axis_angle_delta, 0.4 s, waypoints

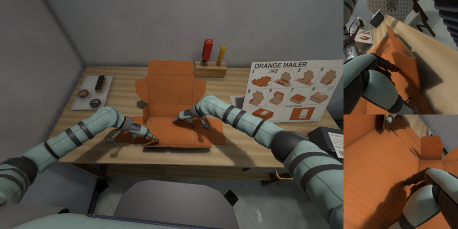R 477 -16 10, 3 -1 -100, 11 99 -1, 64, tips 13 -12 102, 13 92 103, 5 36 63. L 366 159 31, -3 -11 -99, -8 99 -11, 62, tips 13 11 103, 12 -90 103, 5 -37 63. Base. Head 5 52. Camera 103 7 654, 55 5 -83, 9 -100 -1

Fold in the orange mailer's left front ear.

right position: -0.1 -0.1 -1.2; rotation: 1.00 0.04 0.05 1.3; gripper: 4.9; thumb: 0.0 0.7 0.1; index: 0.0 -0.6 0.2; middle: 0.0 0.0 0.0
left position: 1.6 3.9 1.9; rotation: 0.30 -0.21 0.93 7.3; gripper: 6.1; thumb: 0.0 0.0 0.0; index: 0.1 -0.2 -0.1; middle: 0.1 0.0 0.0
head: -0.1 -0.1
